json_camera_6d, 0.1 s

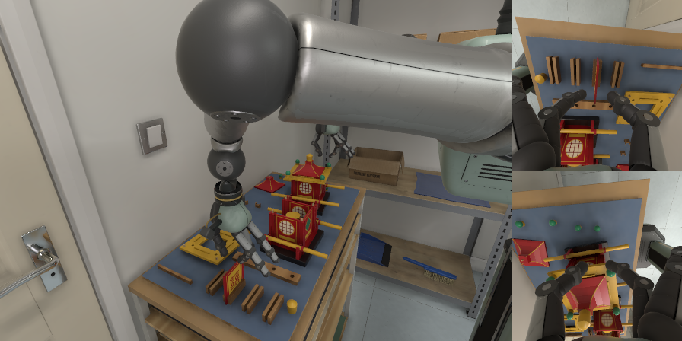R 285 -70 1075, 4 92 39, 86 16 -48, 26, tips 0 -23 145, 23 102 129, 0 21 147, -23 103 129. L -56 196 622, 1 92 40, -86 -19 47, 31, tips 0 25 145, 23 -103 129, 0 -23 147, -23 -102 129. Base. Camera 556, -5 -92 -39
{"right": {"position": [0.285, -0.070, 1.075], "rotation": [0.506, -0.353, 0.787, 0.861, 0.165, -0.481], "gripper": 0.026, "thumb": [0.000, -0.023, 0.145], "index": [0.023, 0.102, 0.129], "middle": [0.000, 0.021, 0.147], "ring": [-0.023, 0.103, 0.129]}, "left": {"position": [-0.056, 0.196, 0.622], "rotation": [-0.504, 0.350, -0.790, -0.864, -0.189, 0.467], "gripper": 0.031, "thumb": [0.000, 0.025, 0.145], "index": [0.023, -0.103, 0.129], "middle": [0.000, -0.023, 0.147], "ring": [-0.023, -0.102, 0.129]}, "base": [0.000, 0.000, 0.000]}

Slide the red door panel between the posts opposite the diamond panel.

{"right": {"position": [0.285, -0.070, 1.075], "rotation": [0.506, -0.353, 0.787, 0.861, 0.165, -0.481], "gripper": 0.026, "thumb": [0.000, -0.023, 0.145], "index": [0.023, 0.102, 0.130], "middle": [0.000, 0.021, 0.147], "ring": [-0.023, 0.103, 0.129]}, "left": {"position": [-0.056, 0.202, 0.624], "rotation": [-0.504, 0.351, -0.789, -0.864, -0.189, 0.467], "gripper": 0.027, "thumb": [0.000, 0.022, 0.145], "index": [0.023, -0.103, 0.129], "middle": [0.000, -0.020, 0.147], "ring": [-0.023, -0.102, 0.130]}, "base": [0.000, 0.000, 0.000]}
